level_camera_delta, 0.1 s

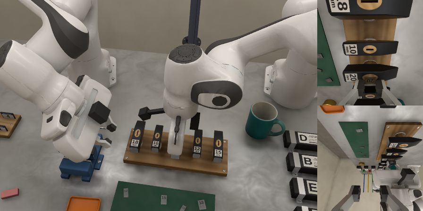R -119 579 443, 65 75 -10, 15 0 99, 34. L 52 689 530, -1 100 0, 16 0 99, 19. Camera 784, 0 73 68, 100 0 0

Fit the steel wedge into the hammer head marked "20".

R500500500 L499497500500500500514
